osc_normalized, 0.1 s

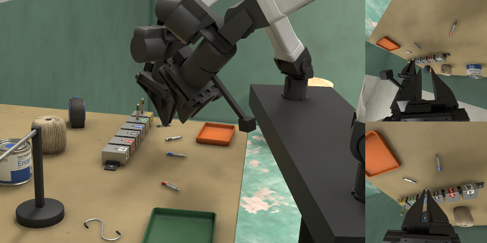R 409 -39 67, 24 -25 -94, 64 77 -5, 7. L 370 126 136, 38 -62 -69, 67 69 -26, 24. Camera 419 1121 461, -4 -95 -32, -100 2 4

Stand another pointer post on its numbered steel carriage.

[-0.026, 0.017, 0.015, 0.095, 0.035, 0.209, 1.00, 0.011, -0.036, 0.003, -0.086, 0.041, 0.044, 0.37]
